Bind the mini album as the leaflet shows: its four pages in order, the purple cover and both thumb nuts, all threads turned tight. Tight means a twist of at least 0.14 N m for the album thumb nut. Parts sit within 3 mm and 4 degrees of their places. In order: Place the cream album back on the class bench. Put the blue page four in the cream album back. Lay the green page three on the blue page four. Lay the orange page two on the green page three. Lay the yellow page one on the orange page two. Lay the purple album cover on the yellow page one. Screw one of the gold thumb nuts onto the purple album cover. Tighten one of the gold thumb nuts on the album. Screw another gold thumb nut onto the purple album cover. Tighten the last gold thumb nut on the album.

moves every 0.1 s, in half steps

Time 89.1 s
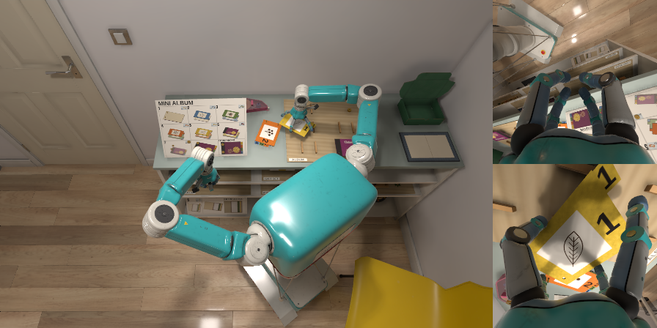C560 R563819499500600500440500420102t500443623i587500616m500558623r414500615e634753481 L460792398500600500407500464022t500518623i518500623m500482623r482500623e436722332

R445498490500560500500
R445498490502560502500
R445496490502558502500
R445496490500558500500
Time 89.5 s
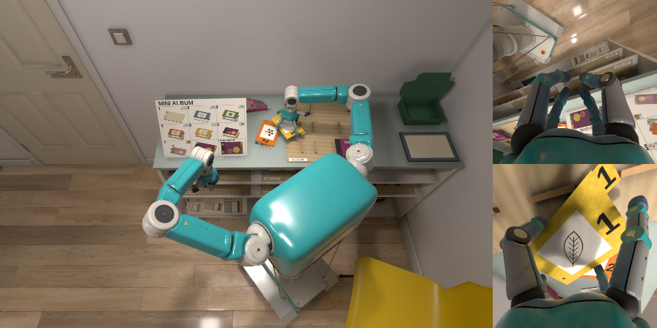C560 R551819497500600500411500454102t500443623i587500616m500558623r414500615e624756484 L460792398500600500407500464022t500518623i518500623m500482623r482500623e436722332

R445498490500560500500e446502506
R445500490502560502500
R445502490502560502500
R445504490500558500500
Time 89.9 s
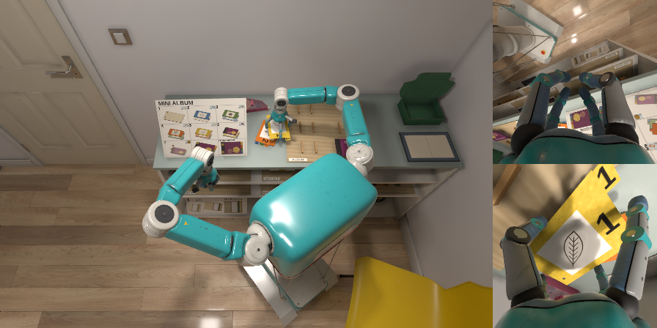C560 R540820495500600500400500491102t500443623i587500616m500558623r414500615e612757485 L460792398500600500407500464022t500518623i518500623m500482623r482500623e436723332

R447506490500556500500
R451508492502552502500
R463506493502540502500
R478502496500526500500
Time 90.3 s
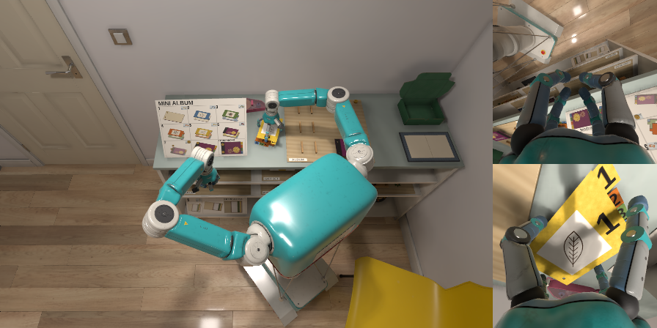C560 R530822493500600500404500528102t500443623i587500616m500558623r414500615e602759484 L460792398500600500407500464022t500518623i518500623m500482623r482500623e436722332

R490500497500512500500
hold
hold
hold
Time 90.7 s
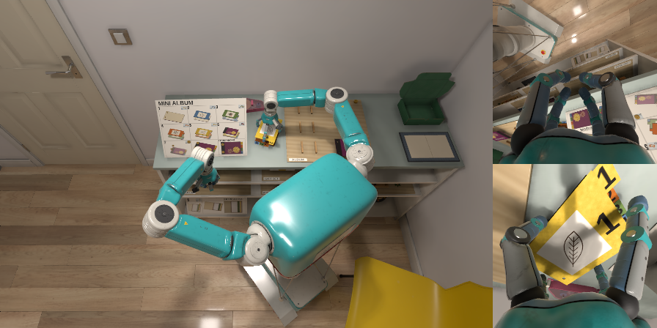C560 R529822493500600500406500533102t500443623i587500616m500558623r414500615e600760484 L460792398500600500407500464022t500518623i518500623m500482623r482500623e436723332

R502500500
R502506500
R502512500
R502516498
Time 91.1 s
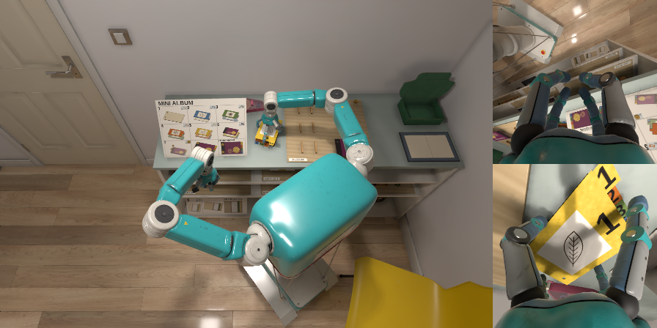C560 R529825493500600500406500533102t500443623i587500616m500558623r414500615e600761484 L460792398500600500407500464022t500518623i518500623m500482623r482500623e436723332

R500518498
R500518498
R502516500
R502512500
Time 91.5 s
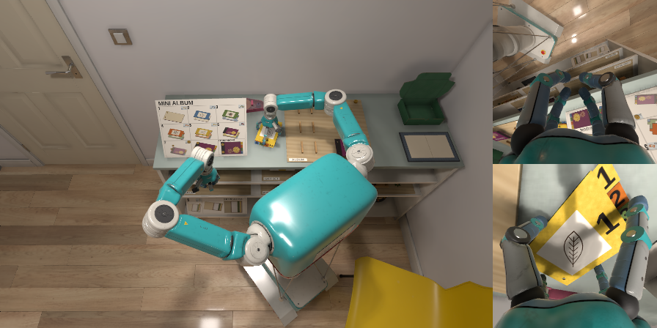C560 R529829493500600500406500533102t500443623i587500616m500558623r414500615e600763483 L460793398500600500407500464022t500518623i518500623m500482623r482500623e436723332

R502508500
R500506498
hold
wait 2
R502496500t500502500m500497500
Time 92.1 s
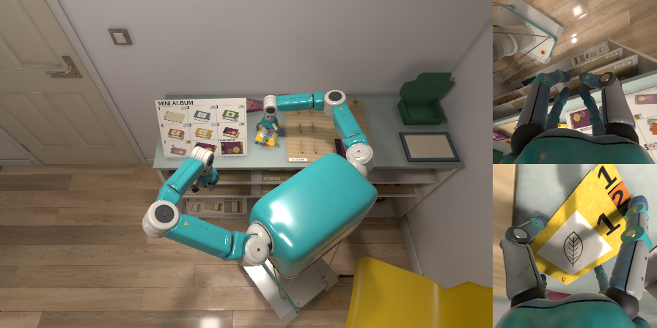C560 R529830493500600500406500533102t500443623i587500616m500558623r414500615e600764483 L460792398500600500407500464022t500518623i518500623m500482623r482500623e436723332

Rt500499500m500499500
Rt500498500m500502500
R500496498t500497500m500503500
Rt500496500m500504500
Rt500494500i503500498m500506500r497500498
Rt500495500i506500496r494500496
Ri507500494r492500495
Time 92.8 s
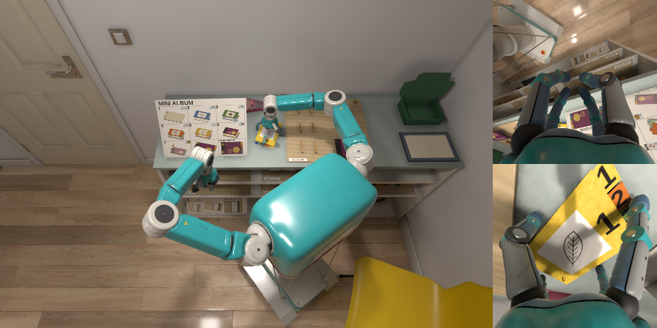C560 R529830493500600500406500533115t500436623i589500614m500564623r411500614e600764483 L460792398500600500407500464022t500518623i518500623m500482623r482500623e436723332

Ri506500495r493500495
Rt500498500m500502500
Ri502500498m500502500r498500498
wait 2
Ri502500498
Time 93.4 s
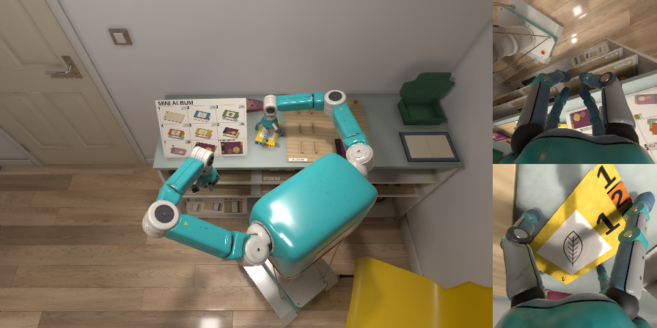C560 R529830493500600500406500533121t500433623i591500613m500567623r404500609e600764483 L460792398500600500407500464022t500518623i518500623m500482623r482500623e436723332

Ri502500498
hold
Ri503500497
hold
R502496498
R500494494498500500500
R497492488494500502500
R495488482490500505500
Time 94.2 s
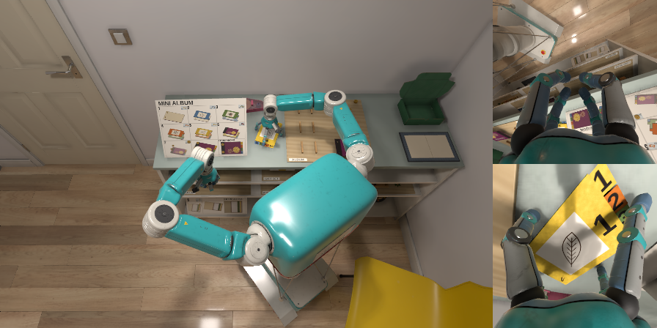C560 R528830492500600499406500533121t500433623i590500614m500567623r404500609e600764483 L460792398500600500407500464022t500518623i518500623m500482623r482500623e436723332

R494486476488500505500e500496500
R492486475488500503500e500494500
R492488478488500503500
R495496484492500503500
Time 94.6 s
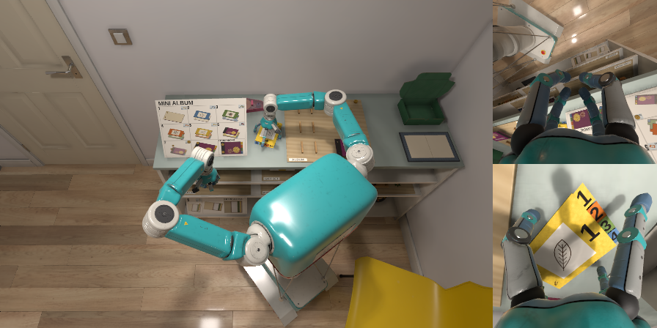C560 R526827487497599489406501533121t500433623i590500614m500567623r404500609e600764483 L460793398501600500407500464022t500518623i518500623m500482623r482500623e436723332

R497500490496500502500
R500508494
R502510498
R502506500
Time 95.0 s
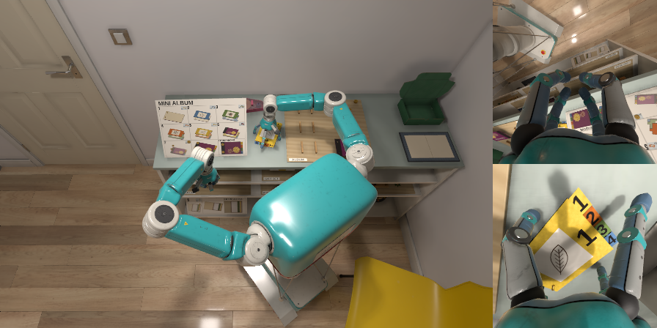C560 R526829486496599487406500533121t500433623i590500614m500567623r404500609e600765483 L460792398500600500407500464022t500518623i518500623m500482623r482500623e436723332

R502502498
hold
hold
hold
R502500498
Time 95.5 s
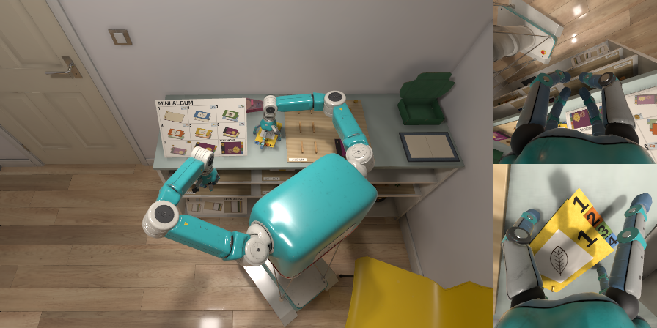C560 R526829486496599488406500533121t500433623i590500614m500567623r403500608e600765483 L460792398500600500407500464022t500518623i518500623m500482623r482500623e436723332

Rr501500502
R502500496
hold
Rr501500501
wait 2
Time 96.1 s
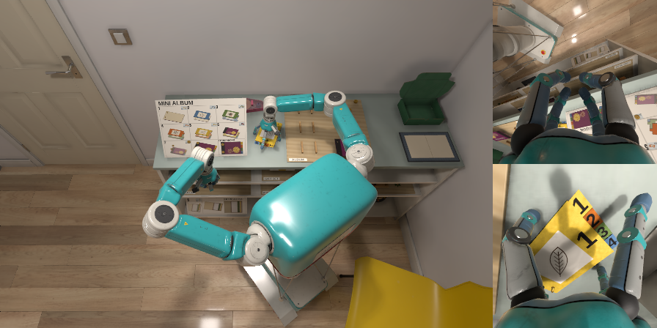C560 R526830485496599488406500533121t500433623i590500614m500567623r402500607e600765483 L460792398500600500407500464022t500518623i518500623m500482623r482500623e436723332

hold
R502498498
R502498496
hold
R502498496r503500502
R504496498r500500499
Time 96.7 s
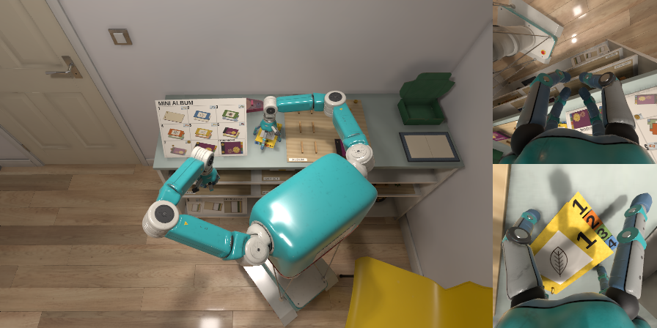C560 R526830485496599487406500533121t500433623i590500614m500567623r403500608e600765483 L460792398500600500407500464022t500518623i518500623m500482623r482500623e436723332

Rr500500499
Rr499500499
hold
R502498498
Rr498500498
hold
Rt500502500i506500494m500499500r499500499
R500494502t500505501i505500496m500494501r501500500
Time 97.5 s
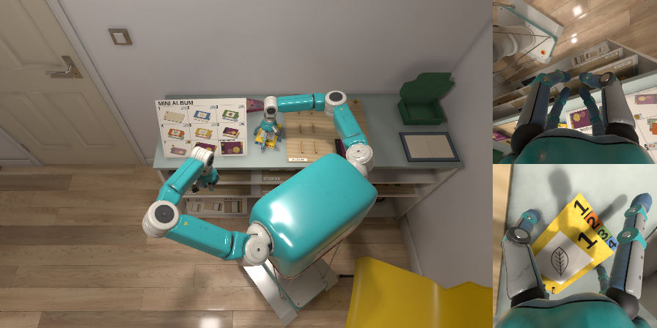C560 R527830484496599487406500533121t500433623i590500614m500567623r404500609e601765483 L460792398500600500407500464022t500518623i518500623m500482623r482500623e436723332

R502490506504502500500i503500497r502500502
R503482510508500497500i501500499m500494501r503500502
R503474514512500495500t500502501i499500501m500496501r502500501
R503470518512500495500t500498499i504500497m500503499r497500497
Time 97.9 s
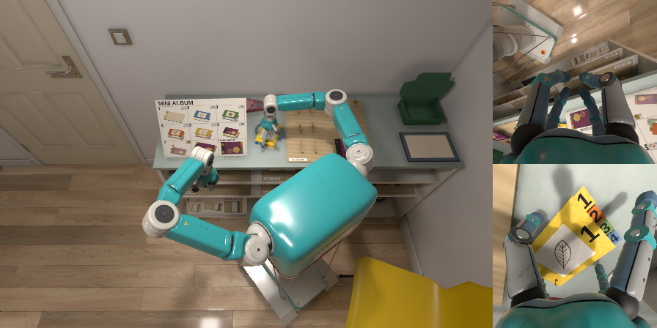C560 R527827487498600493406500534110t500437624i593500612m500561624r408500612e600763484 L460792398500600500407500464022t500518623i518500623m500482623r482500623e436723332

R503472518512500497500
R503480512510500497500
R502486506506500498500r498500498
hold
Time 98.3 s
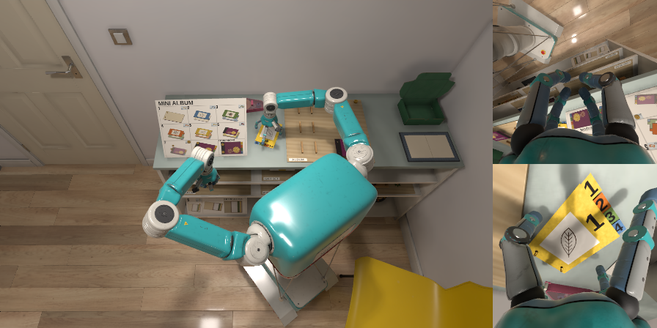C560 R528823490500600499406500534116t500435623i595500609m500564623r405500609e600760484 L460792398500600500407500464022t500518623i518500623m500482623r482500623e436723332

hold
hold
R516496495500492500500
R537492489500480500500
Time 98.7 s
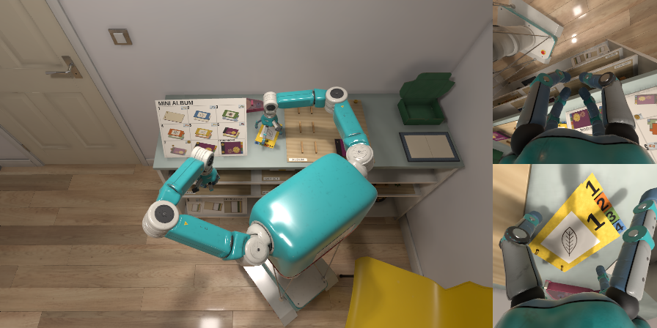C560 R529822490500600500405500531116t500435623i595500609m500565623r404500608e601760484 L460793398501600500407500464022t500518623i518500623m500482623r482500623e436723332

R569488483500466500500
R593486477500454500500
R606486474500446500500e604476496
R610488474498442500500e607474488
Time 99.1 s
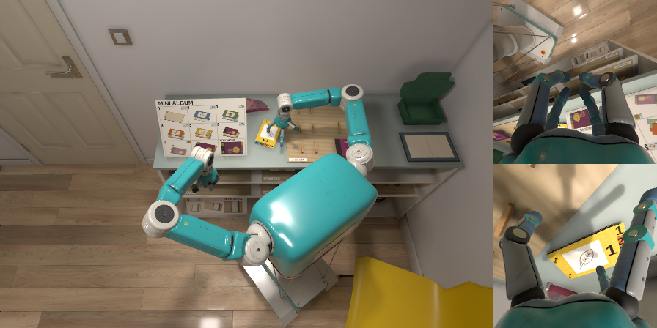C560 R544820486500600500400500505116t500435623i595500609m500565623r404500608e619756484 L460792398501600500407500464022t500518623i518500623m500482623r482500623e436722332

R612494474498442498500e607472480
R612496474500442498500
R614496472500440498500
R614498472498440500500
